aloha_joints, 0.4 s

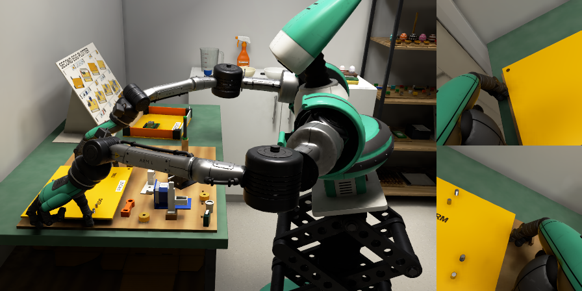R joints 111 -5 -95 52 -107 58 -119, 674 159 875, -3 20 -98, 99 12 0, 90, tips 12 -5 124, 22 99 126, 6 99 125, -10 40 66, -21 40 59. L joints 131 77 -117 92 83 -51 39, 616 429 874, 6 -19 -98, -96 -29 0, 89, tips 12 5 124, 22 -99 125, 7 -99 126, -10 -40 66, -21 -39 60. Torso joints 139. Base. Camera 152 1123 1378, 17 -91 -38, -98 -20 3
[2.282, 1.342, -2.033, 1.606, 1.448, -0.893, 0.684, 0.93, 0.012, 0.005, 0.124, 0.022, -0.099, 0.125, 0.007, -0.099, 0.126, -0.010, -0.040, 0.066, -0.021, -0.039, 0.060, 1.933, -0.087, -1.662, 0.909, -1.863, 1.012, -2.079, 0.93, 0.012, -0.005, 0.124, 0.022, 0.099, 0.126, 0.006, 0.099, 0.125, -0.010, 0.040, 0.066, -0.021, 0.040, 0.059, 0.139, 0.000, 0.000, 0.000]

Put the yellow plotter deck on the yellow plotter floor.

[2.306, 1.338, -2.002, 1.606, 1.464, -0.944, 0.675, 0.94, 0.018, 0.006, 0.124, 0.026, -0.099, 0.125, 0.007, -0.099, 0.126, -0.010, -0.040, 0.066, -0.021, -0.039, 0.060, 1.962, -0.084, -1.639, 0.916, -1.843, 1.032, -2.093, 0.95, 0.017, -0.006, 0.124, 0.024, 0.100, 0.125, 0.006, 0.100, 0.125, -0.010, 0.040, 0.066, -0.021, 0.040, 0.059, 0.139, 0.000, 0.000, 0.000]
